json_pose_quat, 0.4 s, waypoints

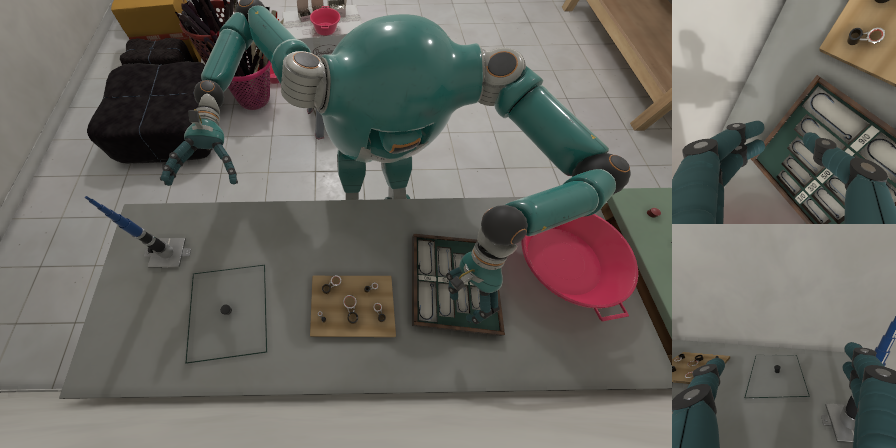R 266 -501 985, 99 -6 -14, -4 -99 12, 126, tips 0 -75 146, 12 74 147, -12 74 147. L 595 78 867, 41 -8 -91, -85 -39 -35, 41, tips 0 29 145, 12 -29 146, -12 -29 146. Base. Camera 700 -221 1567, -43 4 -90, 10 99 -1
{"right": {"position": [0.266, -0.501, 0.985], "rotation": [0.059, 0.756, 0.022, 0.652], "gripper": 0.126, "thumb": [0.000, -0.075, 0.146], "index": [0.012, 0.074, 0.147], "middle": [-0.012, 0.074, 0.147]}, "left": {"position": [0.595, 0.078, 0.867], "rotation": [0.085, -0.810, 0.546, -0.198], "gripper": 0.041, "thumb": [0.000, 0.029, 0.145], "index": [0.012, -0.029, 0.146], "middle": [-0.012, -0.029, 0.146]}, "base": [0.000, 0.000, 0.000]}

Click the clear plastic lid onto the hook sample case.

{"right": {"rotation": [0.057, 0.755, 0.024, 0.653]}, "left": {"position": [0.585, -0.022, 0.867], "rotation": [0.037, -0.923, 0.305, -0.233], "thumb": [0.000, 0.030, 0.146], "middle": [-0.012, -0.028, 0.146]}}
